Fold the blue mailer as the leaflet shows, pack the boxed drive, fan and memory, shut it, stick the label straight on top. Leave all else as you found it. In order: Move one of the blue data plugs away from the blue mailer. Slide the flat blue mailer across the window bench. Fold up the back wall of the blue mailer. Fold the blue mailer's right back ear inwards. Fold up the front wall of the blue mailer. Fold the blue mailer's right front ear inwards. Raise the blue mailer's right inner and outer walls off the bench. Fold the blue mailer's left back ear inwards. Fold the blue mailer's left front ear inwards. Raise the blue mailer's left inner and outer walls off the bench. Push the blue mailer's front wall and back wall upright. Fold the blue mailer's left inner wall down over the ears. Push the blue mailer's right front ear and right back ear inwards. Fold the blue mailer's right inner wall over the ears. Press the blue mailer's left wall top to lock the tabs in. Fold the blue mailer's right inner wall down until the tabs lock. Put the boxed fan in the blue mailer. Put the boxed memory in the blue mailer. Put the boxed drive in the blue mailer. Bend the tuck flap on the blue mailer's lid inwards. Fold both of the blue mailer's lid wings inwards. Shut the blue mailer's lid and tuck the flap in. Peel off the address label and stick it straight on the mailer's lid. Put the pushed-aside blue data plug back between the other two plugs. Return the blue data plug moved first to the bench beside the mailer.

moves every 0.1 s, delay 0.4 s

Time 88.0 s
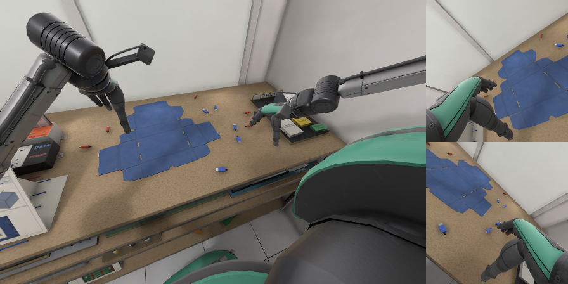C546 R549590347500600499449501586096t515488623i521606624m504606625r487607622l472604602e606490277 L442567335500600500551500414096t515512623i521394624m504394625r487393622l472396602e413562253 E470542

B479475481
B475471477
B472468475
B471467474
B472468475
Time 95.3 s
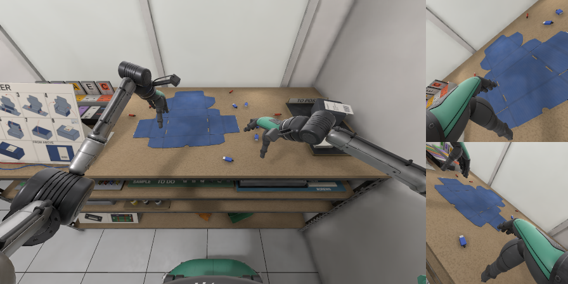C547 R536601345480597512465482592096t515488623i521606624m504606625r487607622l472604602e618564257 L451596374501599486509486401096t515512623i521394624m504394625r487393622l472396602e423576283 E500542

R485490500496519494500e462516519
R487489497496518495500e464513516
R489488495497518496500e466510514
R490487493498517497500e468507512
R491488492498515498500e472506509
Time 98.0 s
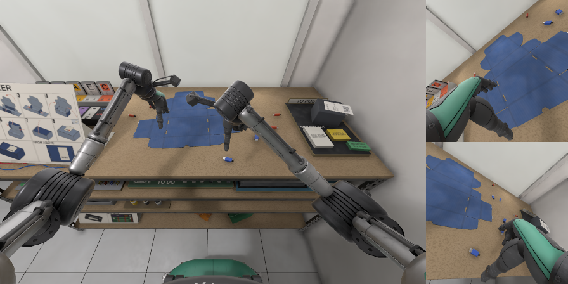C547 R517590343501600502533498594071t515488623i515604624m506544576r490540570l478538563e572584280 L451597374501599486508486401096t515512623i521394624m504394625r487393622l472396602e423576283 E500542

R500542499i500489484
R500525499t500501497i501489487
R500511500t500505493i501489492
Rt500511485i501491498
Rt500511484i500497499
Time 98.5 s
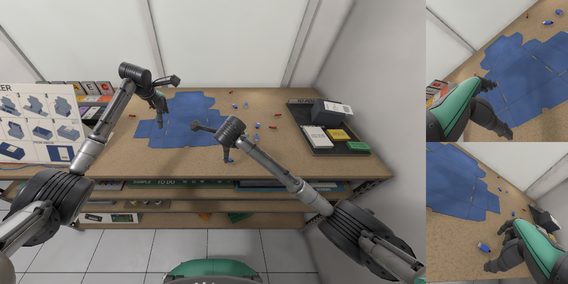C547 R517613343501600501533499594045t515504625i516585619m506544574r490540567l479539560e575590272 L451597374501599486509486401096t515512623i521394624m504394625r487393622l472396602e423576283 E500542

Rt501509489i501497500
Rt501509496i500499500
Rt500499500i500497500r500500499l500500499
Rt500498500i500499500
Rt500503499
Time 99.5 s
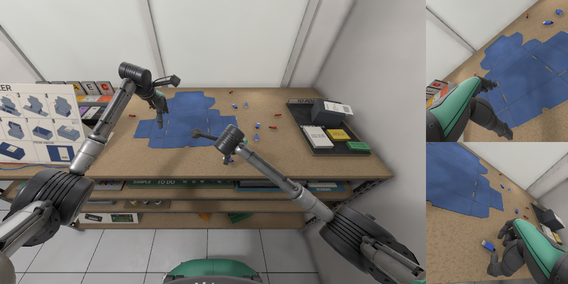C547 R517617343500600502533498594020t516521607i517569608m506544574r490540566l479539559e575592269 L451597374501599486509486401096t515512623i521394624m504394625r487393622l472396602e423576283 E500542

Ri500501500
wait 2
R502512502500499500500e504500499
R504524505500498500500e506501496
R505528504e505503494
R502524502 L500499500
R500518500
R500510499
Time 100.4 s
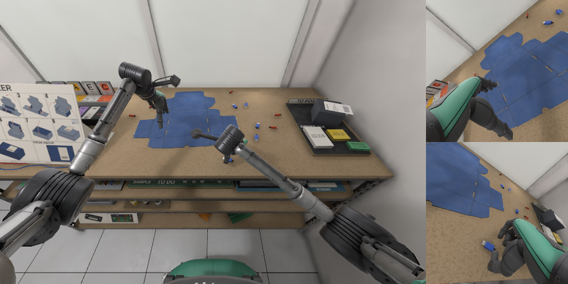C547 R517619343500600502532498595017t517525606i517570607m506544574r490540566l479539559e576592269 L451597374501599486509486401096t515512623i521394624m504394625r487393622l472396602e423576283 E500542

R500506499i500500501
hold
Rt500499501
Rt500499502
Rt500502501i500498501
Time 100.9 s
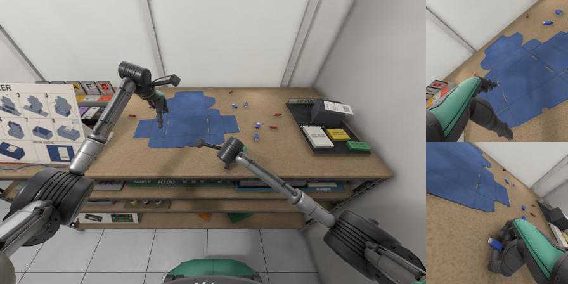C547 R518629345500600502531498595017t517525606i517570607m506544574r490540566l479539559e577593267 L450596374501599486509486401096t515512623i521394624m504394625r487393622l472396602e423576283 E500542

R500503499t500504501i500496501
R500502499t501504501
Ri500496501
Ri501496501
R500502499t501502500i501496500
Rt500503500i500496500
Rt500503500i500496500
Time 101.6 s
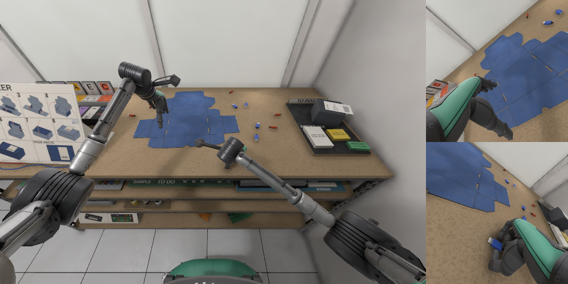C547 R518629345500600502531498595013t517527606i517567607m506543574r490540566l479539559e577593267 L450596374501599486509486401096t515512623i521394624m504394625r487393622l472396602e423576283 E500542

Rt500503501i500496501
Rt500503501i500496501
Rt500500499i500499500
Rt501502498i501498498m500500498r500501498l500500499
Rt501505497i501496497m500500497r500500497l501500497
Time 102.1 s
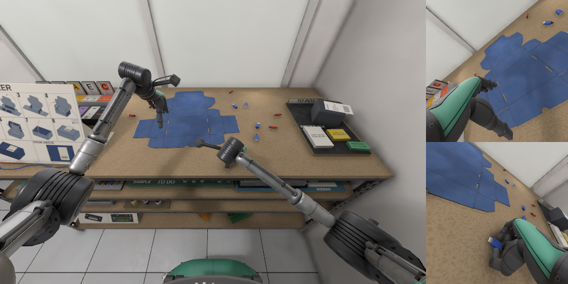C547 R518629344500600502531498595007t517530606i518561607m506543574r490540566l479539559e577593267 L450596374501599486509486401096t515512623i521394624m504394625r487393622l472396602e423576283 E500542

Rm500500497r500500497
Ri501494499m500500497r500500497l501501497
R500501500m500500497r500500497
R500500500m500500497r500500497l500500498
R500494500t500504498m500500497r500500497l500500498
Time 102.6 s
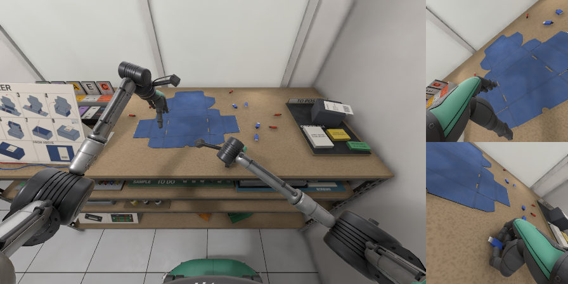C547 R518629344500600502531498595005t518532605i518561607m506543572r490540564l479539557e577593267 L450596374501599486509486401096t515512623i521394624m504394625r487393622l472396602e423576283 E500542

R501486500
R508481503500498500500i501494497m500500497r500501498l500501498
R518483507500496500500
R534489514500493500500m500500497r499501498
R547495519500490500500e537486495
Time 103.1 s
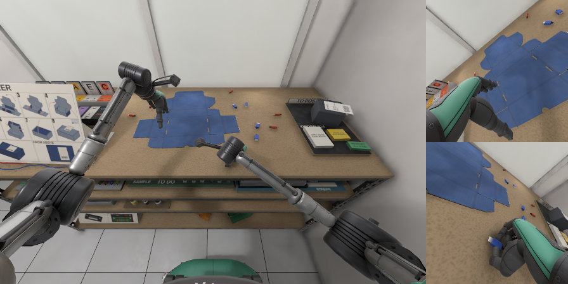C547 R518627344500600502531498595004t518532606i519560608m506544567r491540559l479540554e577593267 L450596374501599486509486401096t515512623i521394624m504394625r487393622l472396602e423576283 E500542

R554499521500489500500m500501498r499501499l500501499e540483492
R554499522500489500500e535483492
R553499523501490501500e530483492
R551501523501490501500r500502499e525483494
R543508520500491501500
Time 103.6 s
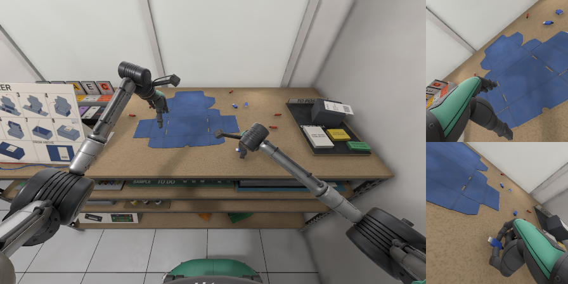C547 R534621351501600502519498598004t518532606i519560608m506544563r490541557l479541552e587589267 L450596374501599486509486401096t515512623i521394624m504394625r487393622l472396602e423576283 E500542

R532515516500494500500
R517518509500497500500
R505516503
R500511499
hold
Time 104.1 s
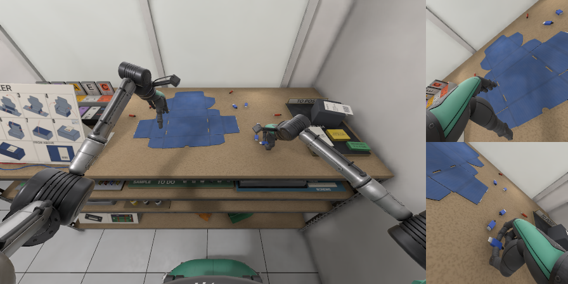C547 R559624363500600501501499600005t518532606i519560608m506545562r490543556l478542551e602580264 L450597374501599486509486401096t515512623i521394624m504394625r487393622l472396602e423576283 E500542

hold
hold
Rt500503499i500495498
Rt500501499i500498499
R500502499t500499500i500501500
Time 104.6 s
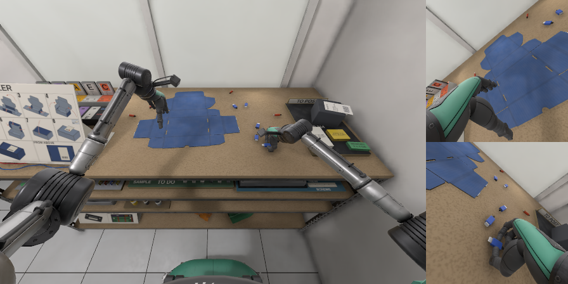C547 R562629365500600502500498600005t518532606i519560607m506545562r490543556l478542551e602581263 L451597374501599486509486401096t515512623i521394624m504394625r487393622l472396602e423576283 E500542

Rt500498500
Rt500497500i500502500
Rt500497501i500503501
Rt499494502i499507501m500500502r500499501l500499501
Rt499493502i498509501m500499506r500499502l501498503
Rt499493501i498508500r500498506l501498505
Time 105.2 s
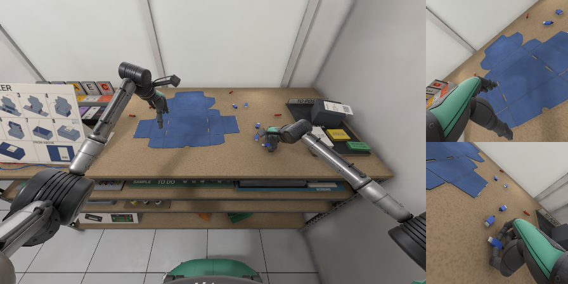C547 R562629364500600502500498600006t518532606i519561607m506545562r490543556l478542551e602581263 L451597374501599486509486401096t515512623i521394624m504394625r487393622l472396602e423576283 E500542

Ri498505500m500500506r500499504l500500504
Rt499496500m500500506r500499506l500500502
R500500499t499500500i500500501m500500505r500499505l500500504
R500495499t500506499i501495499m500500501r500500502l501499502
R500480499t501511497i502489497m500500497r500501498l501500499
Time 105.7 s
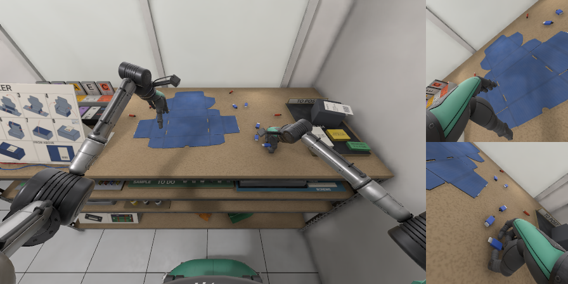C547 R562629365500600502500498600016t517525606i517569607m506544568r490542559l479540554e602580263 L451597374501599486508486401096t515512623i521394624m504394625r487393622l472396602e423576283 E500542

R500466500t501513496i502487495r500500497
R499466500t500496502i499503502m500500502r500500502l500500502
R500475500t500492503m500500502r500500502l500500502
R500486500m500500502r500500502l500500502
Rm500500502r500500501l500500501
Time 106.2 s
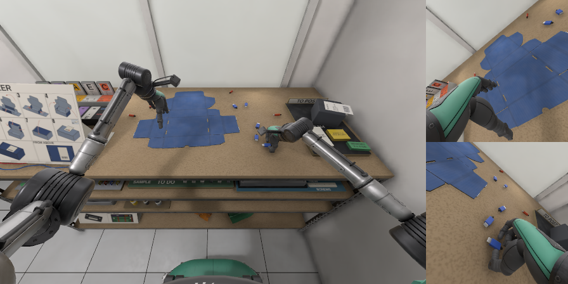C547 R562626364500600501500499600010t517529605i518565606m506544572r490541564l479539558e602580263 L450597374501599486509486401096t515512623i521394624m504394625r487393622l472396602e423576283 E500542

hold
hold
R489497504497492500500 L518511510t500495501i500505501m500506500r500506500l500504502
R479494509494485500500 L534522520t500489501i500511501m500511500r500511500l500508504
R474492512493482499500 L535522520500501500500t500489501i500513501m500512500r500512500l500507504
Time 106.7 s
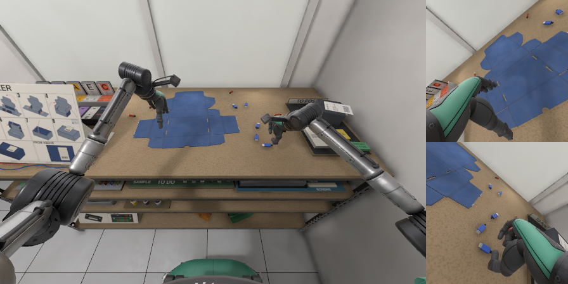C547 R562615364500600501500499600015t517526606i517568608m506543574r490541566l478539559e604577265 L450597374501599486509486401096t515512623i521394624m504394625r487393622l472396602e423576283 E500542

R473493512493482499500 L524516515t500491500i500508500m500506500r500506500l500505502
R472492510493481499500 L512508507t500489501i500504501m500502500r500506500l501505502
R472491509493481498500 L504502501501500500500t500498500i500501500m500502500r500502500l500498499
R472492509494482497500 Lt500495500i500502500r500503500l500501501
R473493510494482497500 Lt500484499i500508500m500505500r500502500l500503501
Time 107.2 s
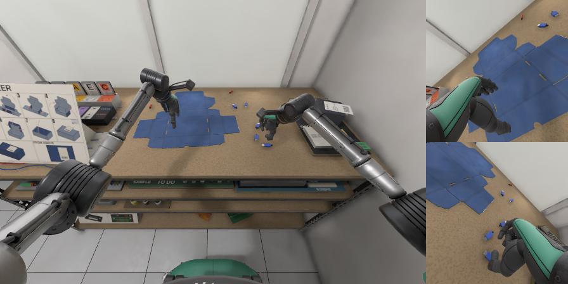C547 R554612367502600493479507598015t517525606i517568608m506543574r490541566l478539559e599575272 L462604381501599485508485401080t515501624i521407626m504405625r488405622l472403606e431575286 E500542

R473493511494482497500 Lt500501500i500501500m500503500
R474493510494483497500 Ll500502501
R482495506497488498500
R492497502499495499500 Ll500501501
R499499500 Ll500501500
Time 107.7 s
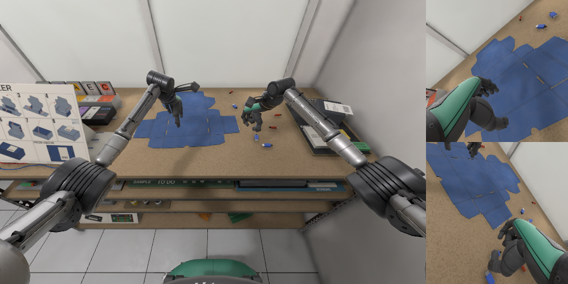C547 R540609373511598482449521583015t517525606i517568608m506543574r490541566l478539559e586570286 L464605382501599486508486401060t515486625i521414626m504410625r488410622l472407608e434574288 E500542

R501499500500500500500
R501500500 L500499500
hold
hold
hold
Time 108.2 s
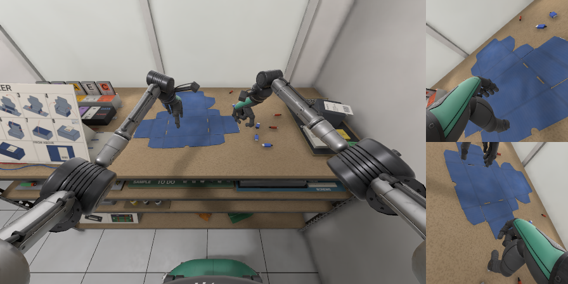C547 R534607375516597480438526574015t517525606i517568608m506543574r490541566l478539559e576564293 L464605382501599486508486401070t515496625i521411626m504410625r488410622l472409608e434574288 E500542

Rt503502501i500503502m500500501
Rt524513503i499517509m499499515r500499507l500500501
Rt542532496i501543507m498529545r498507532l500500516 L500500500
Rt543549482i506562492m497582543r494547553l493522540
Rt522556470i510552481m499601511r490591531l483566535
Rt494549470m500573484r493592497l479578507
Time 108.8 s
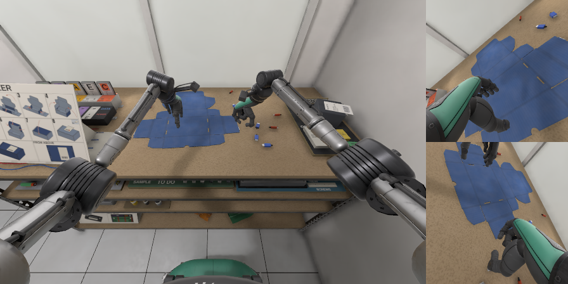C547 R534607375516597480438526574015t518526607i517569609m506543575r490541566l478539559e576564293 L464605382501599486508486401070t515496625i521411626m504410625r488410622l472409608e434574288 E500542

Rt489529481i505509492r500551482l488557485
Rt494511491i502504496m501510491r502514490l498523485
Rt495503499m500506494r501507493l501507493
R501512500 L500512500
R503533502501500500500t497501501r500504495 L500535500500499500500
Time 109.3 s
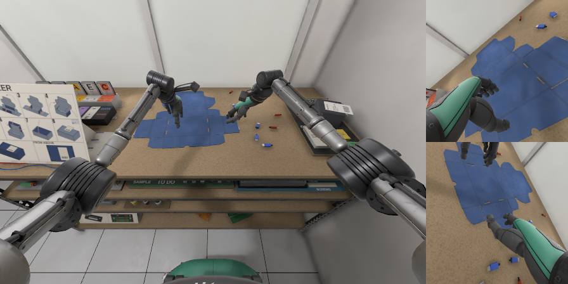C547 R534607375516597480438526574034t567591582i525640601m504641613r481625614l462599602e576564292 L464605382501599486508486401070t515496625i521411626m504410625r488410622l472409608e434574288 E500542

R503543503m500501499 L501545500
R502536502 L500537500
R501523501 L500522500
R500514499 L500511499
R500509498 L500505499
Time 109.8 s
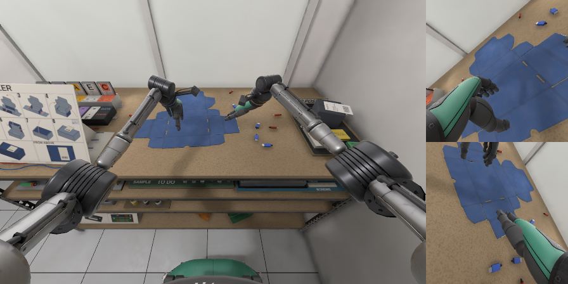C547 R534613375516597480438526574030t556603575i527644597m504653603r482644598l460623585e576566292 L464612383501599486508486401070t515496625i521411626m504410625r488410622l472409608e435576287 E500542

hold
Li501500499m500501500
Rm501497504
Rm501497504
Lm500500501
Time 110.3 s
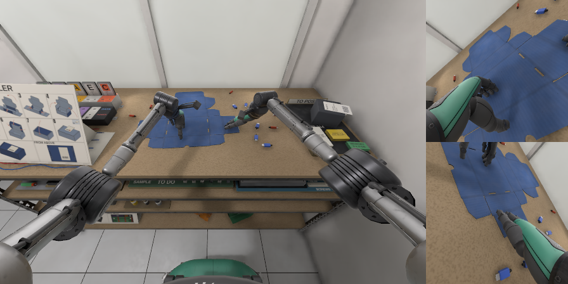C546 R535624377515597482438523575031t556604575i527644597m503656599r482645597l460623585e574570291 L464622383501599487509487401071t515496625i521410626m504410625r488410622l472409608e436578286 E500542

Rm501498503 L500502500
L500502499i500500501
R500504497m501498502 L500502497
R500504492m501496504 L500502493
R501504487m501496504 L501503488
R503504482m503495505e513504493 L502503482
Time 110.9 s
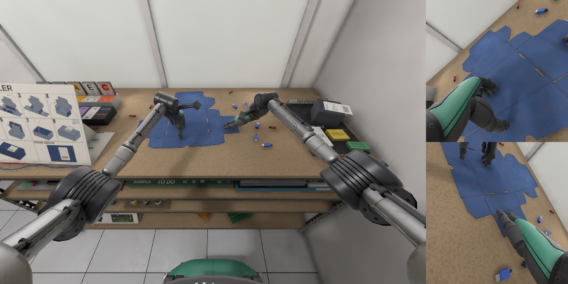C546 R535624377515598483438522575031t556604575i527644597m504655600r482645597l460623585e574570291 L464622383501599488509488401070t515496625i521410625m504411625r488410622l472409608e436579286 E500542

R504504477m503496503e517505491 L503502477m500503501
R505504474m503494505 L503502474
R505505471496500498500m503496503 L503502472
R506504469m503495503 L504503469498501500500
R506503467m502495503 L504503467
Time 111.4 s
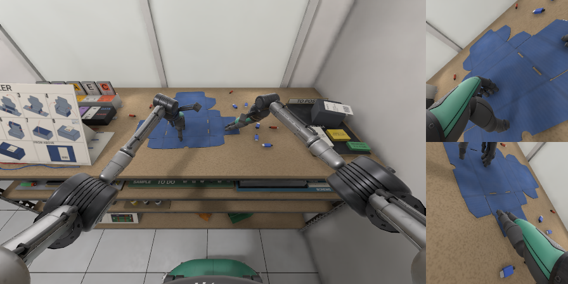C547 R535624372515598483438522575030t556604575i527644597m503655600r482645597l460623585e579572287 L465622378501599488509488401071t515496625i521410626m504409625r488410622l472409608e434582282 E500542

R506503465497500498500m501495504 L505503465m500502500
R506503463m500494506 L505503463
R507502463m500494507 L506502463
R507502463497501499500m499494508 L506502463e488508479
R507502463m499494508 L506502463498501500500m501502500
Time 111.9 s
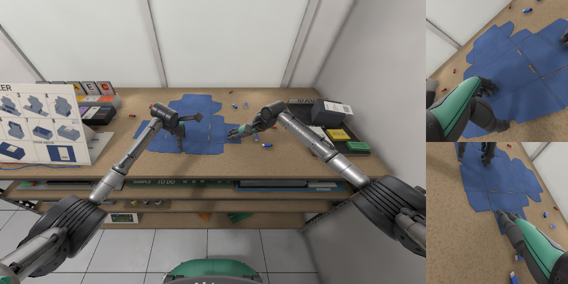C547 R537625357515597483438523575031t556604575i527644597m506656597r482645597l460623585e590577278 L467622364501599488508488401070t515496625i521411626m504410626r488410622l472409608e428589272 E500542

R507503463m499493509 L506502464
R508503464 L506502465
R508503466497501498500 L507502467m500502500
R508503468m500493509 L506502470498501500500
R508503470m500492509 L506502473
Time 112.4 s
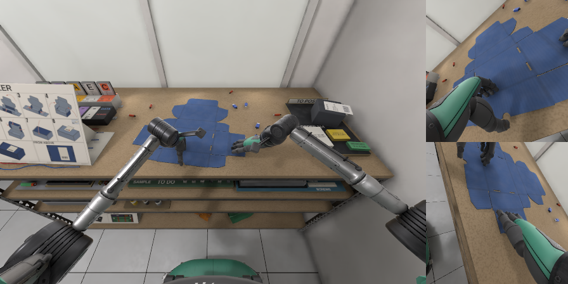C547 R540625339515597483439523576031t556604575i527644597m505655598r482645597l460623585e602578266 L470622345501599488507488401070t515496625i521410626m504410625r488410622l472409608e422594260 E500542

R508503472m500492509 L507502476
R508504476497501499500m500492510 L507502479i499503500m499500500
R508504480m500492510 L507502483i499504500
R508503484m500490511 L506502488498501500500
R510503487497501498500m500490511 L508502493i500505500m500499500
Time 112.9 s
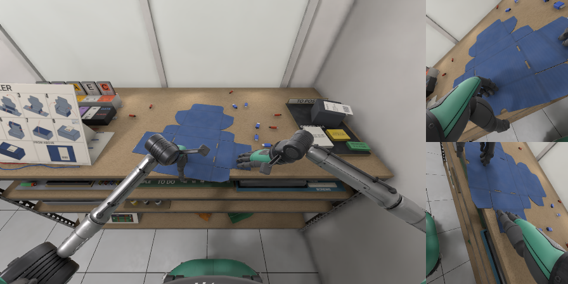C547 R544625322515597483439523576031t556604575i527644597m504656598r482645597l460623585e612575254 L473622329501599488506488401071t515496625i521408626m505412625r488410622l472409608e419597251 E500542

R513503491m500490511 L511502496499501500500i500505500
R517504493m499489512 L516502498499502500500i501505500m500498500
R521504494496502498500m498489512 L520501499
R525504494496503498500m497488512 L523501500499502500500m500497501
R527504495497503498500m496488512 L524501500499502500500
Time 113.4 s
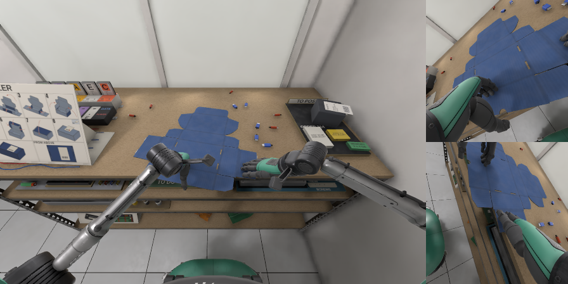C547 R547625314514598483440522577031t556604575i527644597m505655600r482645597l460623585e618570247 L477622322501599487506487401070t515496625i520409625m504412625r488410622l472409608e419598248 E500542

R526504496m495488512 L524501500
R525504497496503497500m494489511 L522502501499502500500i500498501m501497501
R522504497m494489511 L519502501
R517504497m493489511 L513502501i500498500
R511505497497502498500 L508502500i500498499e503499505
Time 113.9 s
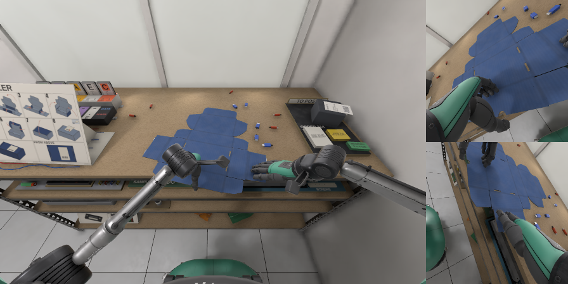C547 R557625311513598483441522578030t556604575i527644597m508654601r482645597l460623585e624561242 L487622322501599487503487401068t515496625i521414625m504412625r488410622l472409608e426600251 E500542

R507505498m493489511
Rm493488511
hold
hold
Rm493489510 L500503500
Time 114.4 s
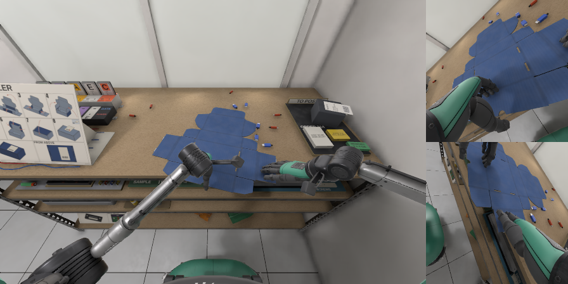C547 R565625311513598483442522579030t556604575i527644597m506654602r482645597l460623585e627553239 L496622322501599487501487401070t515496625i521411625m504411625r488410622l472409608e432600254 E500542

R505505498
R506505498496501498500 L502503498499499501500m499498500
R507505499496499498500 L503503494499498501500
R509505500496497497500m494489511 L505503490498495500500
R511505501496496497500 L506503486498493500500
R512505501496494498500 L508503482498492500500m500503501
R513505502497493498500 L509503480498492500500m501505501
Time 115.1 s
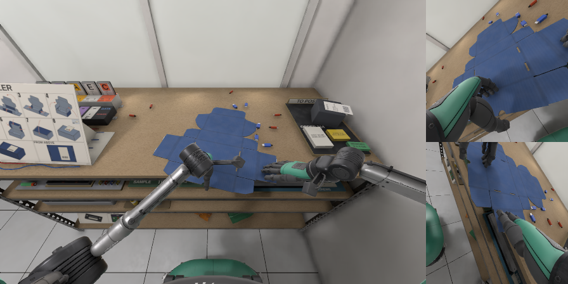C547 R565625311513598483442522579029t556604575i527644597m504653602r482645597l460623585e628553239 L496622322500599488501488401071t515496625i521410625m504410625r488410622l472409608e432600255 E500542

R513505502497493497500 L509503480498491500500m501506501
R513504502496493497500 L508503481498491500500m501506501
R512504502496493497500m496488511 L507503483498492500500m500506501
R509504501496494497500m497488511 L506502486499494500500
R507505500m498488511 L504501491499496500500
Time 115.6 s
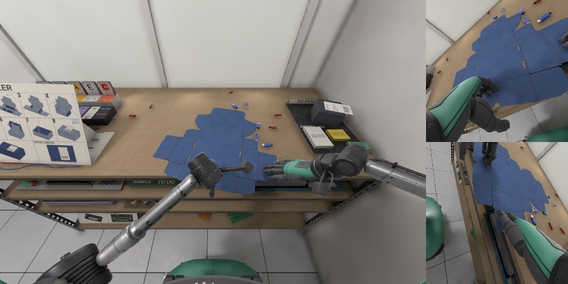C547 R569625312515598485433521571030t556604575i527644597m503654601r482645597l460623585e628551239 L499622315502599488513488402073t515496625i521410625m504406625r488410622l472409608e436602251 E500542

L502501496
Rm499488512 L501501499499499500500
Lm499500500
Rm499488512
Rm499488512
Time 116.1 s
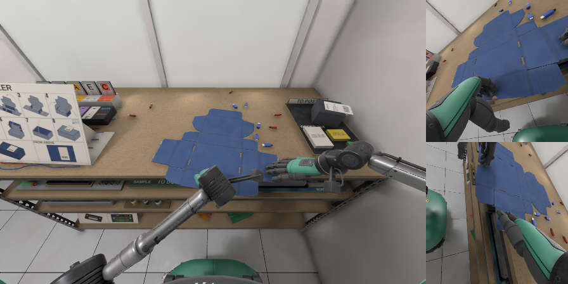C547 R572625314518598487425522562030t556604575i527644597m502654601r482645597l460623585e628551240 L503623307504599488525487404069t515496625i521410625m504413626r488410622l472409608e440604247 E500542

R504505497496500497500m499488512 L500499500m500499500
L501492502
Rm500487513 L501484506500501500500m500498500
L497484513501507501500
L493489520502512501500
L490494526503516500500
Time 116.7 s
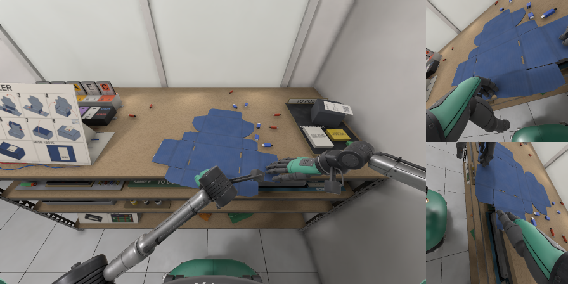C547 R573625314518598487425522562030t556604575i527644597m503654601r482645597l460623585e628551240 L503623307504599487526487404069t515496625i521410625m504413626r488410622l472409608e440604247 E500542

L488497530503519500500
Rm500486513 L488501539503520500500e478490517
R503505497m500486513 L489506546503518500500e481488519
L492511538502513499500
L496515523501508499500
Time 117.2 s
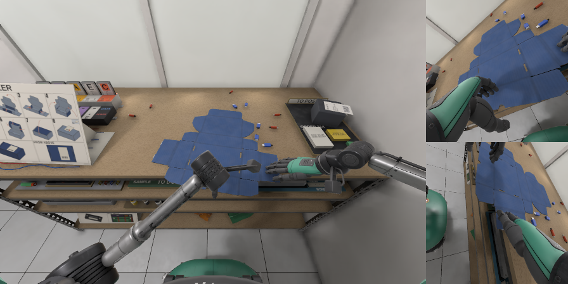C547 R573625314518598487425522562030t556604575i527644597m504654601r482645597l460623585e628551240 L500617315501599489511489401070t515496625i521410625m504411626r488410622l472409608e437602253 E500542

Rm500487513 L499517510
L501517503
R503505497496500497500 L501511499501499500500
R503505498496499497500 L501508495
R504505498497498497500 L501508493498497500500i500501501
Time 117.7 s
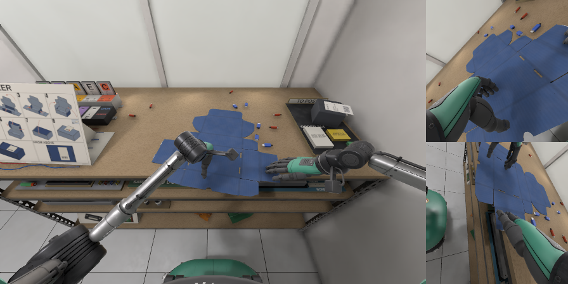C547 R573625314517598487425522562029t556604575i527644597m504653602r482645597l460623585e628551239 L495621333499600492483492402070t515496625i521410625m504411626r488410622l472409608e430597260 E500542

R504505499497496497500 L501507490497496500500m501499501
R505504499496495497500 L501507486497495501500
R505504499496495497500m501487512 L501507484497495501500m501504501
R504504499496495497500 L501507484497494500500i499503500m501507501
R504505500496494497500 L501507484497494500500m500508501
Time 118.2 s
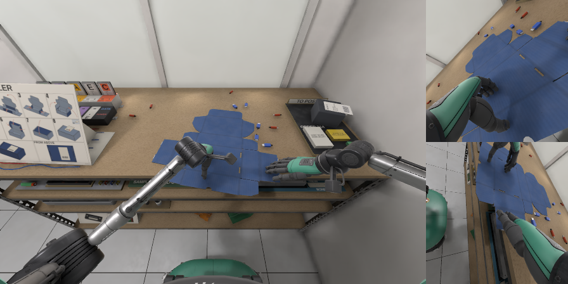C547 R573625315518598487424522561030t556604575i527644597m504654602r482645597l460623585e628551240 L495623334499600496484496401072t515496625i521409625m503409624r488410622l472409608e429598258 E500542

R504505500497494497500 L501507485496495501500i500503500m500509502
R504505499497495497500m502489510 L500507486496495501500m500510502
R503505499496495497500 L500507487496495500500m500512501
R503505499496496497500m503490509 L500508489496496500500i500499500m499513501
L500508492m499513501
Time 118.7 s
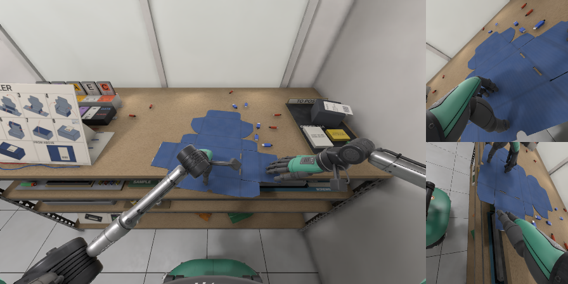C547 R574624316519598489419522554029t556604575i527644597m503652604r482645597l460623585e627553241 L496623327500600497494497400073t515496625i521410625m505405625r488410622l472409608e430600254 E500542

Rm504490509 Lm499514501
Rm504491509
R501504497m504492508 Lm500514500
Rm504492508 L500506497
L500498498
